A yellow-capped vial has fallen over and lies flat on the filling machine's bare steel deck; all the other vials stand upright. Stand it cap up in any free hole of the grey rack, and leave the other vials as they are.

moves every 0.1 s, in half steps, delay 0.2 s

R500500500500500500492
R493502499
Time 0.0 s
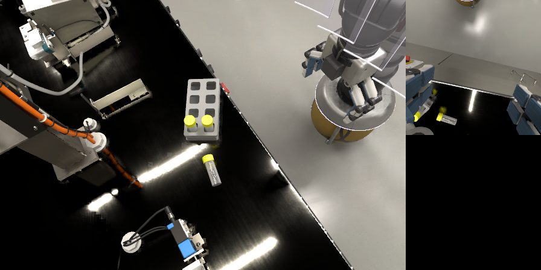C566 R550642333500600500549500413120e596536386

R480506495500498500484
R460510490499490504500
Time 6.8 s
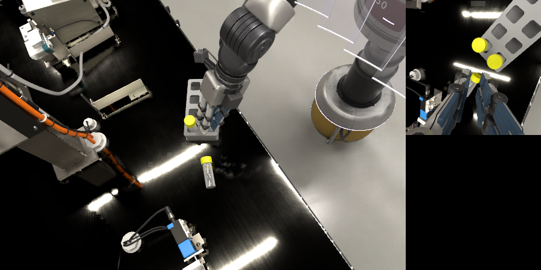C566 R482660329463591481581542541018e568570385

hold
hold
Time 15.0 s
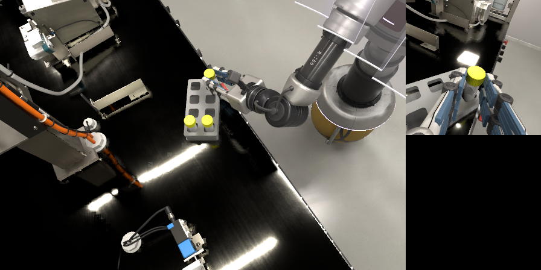C566 R486677368436542564570499571029e572598371

R500512500
R500512500
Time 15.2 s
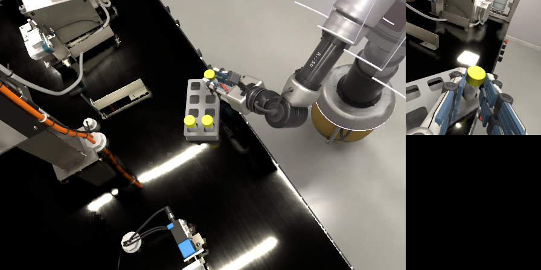C566 R486679368436542564570499571029e572599371

R500510500
R500506500
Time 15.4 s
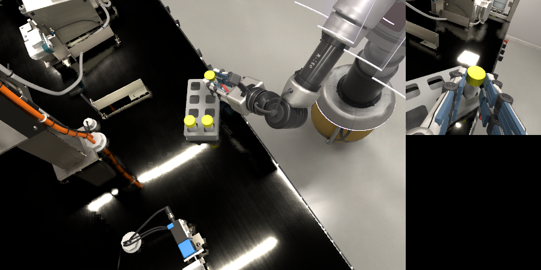C566 R486680368436542564570499571029e572600371

hold
hold
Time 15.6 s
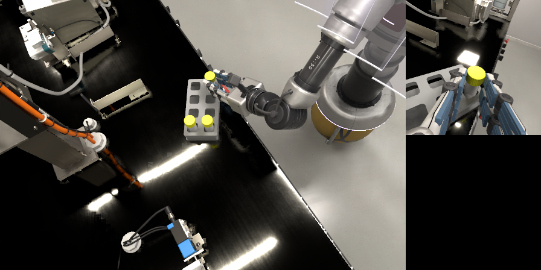C566 R486681368436542564570499571029e572601371

R500502500500500500513
hold
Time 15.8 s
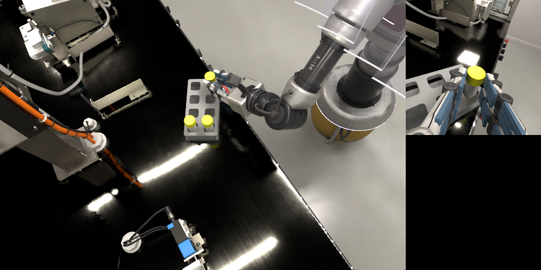C566 R486681368435542564570499571029e572601371

hold
hold
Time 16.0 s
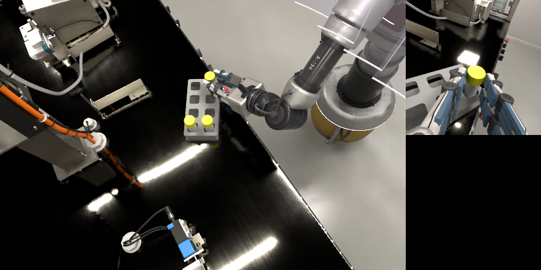C566 R486681368435542564570499571033e572601371

hold
hold
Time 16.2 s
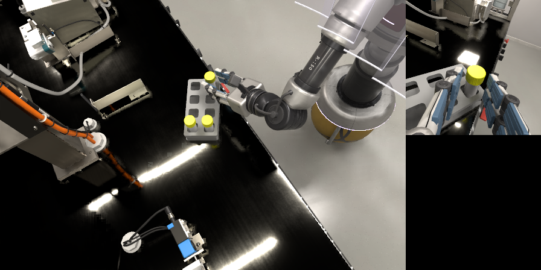C566 R486681368435542564570499571042e572601371

R501494499
R505486494
R512470487
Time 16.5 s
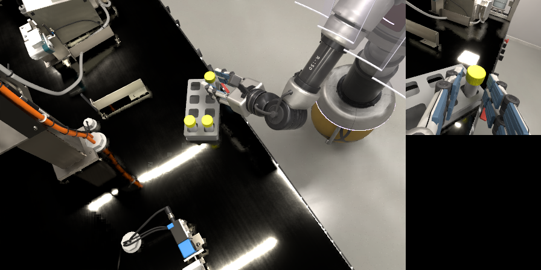C566 R486681368435542564570499571042e572601371

R520450481
R529434475
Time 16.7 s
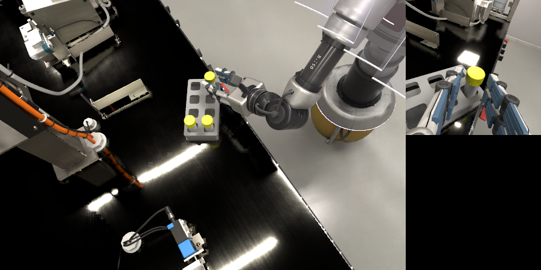C566 R486679368435542564570499571042e573600371

R536426473
R537430474
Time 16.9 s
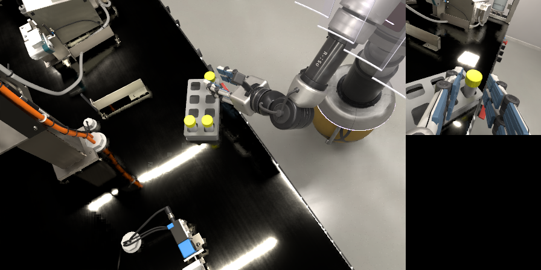C566 R489674366435542564570499571042e574596370

R535438480501500499500
R528456487
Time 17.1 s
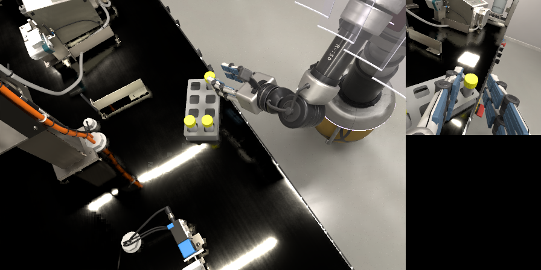C566 R492666363435542564570500572042e576588368

R520472493
R511486497
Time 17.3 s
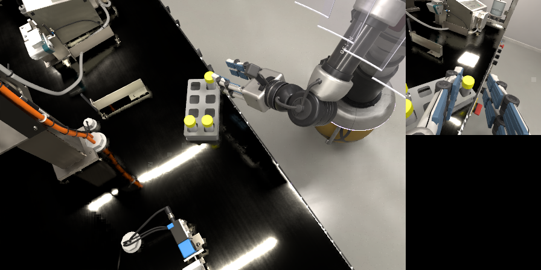C566 R496660361435542563570499572042e579582368

R504494498
hold
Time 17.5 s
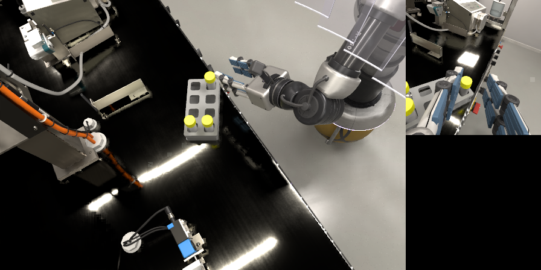C566 R498658360435542564570499572042e580579367

hold
R500500500
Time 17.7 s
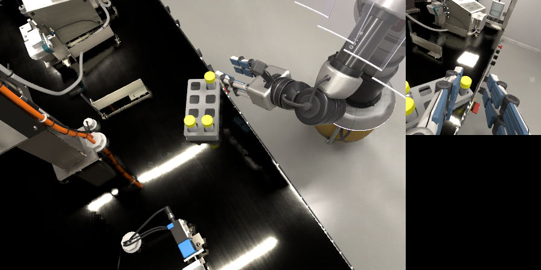C566 R498657360435542564570499572042e580578367

hold
hold
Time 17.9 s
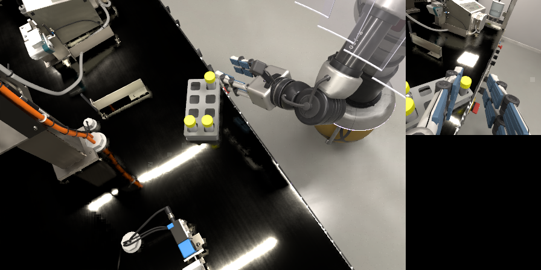C566 R498657360435542564570499572042e580578367

hold
hold
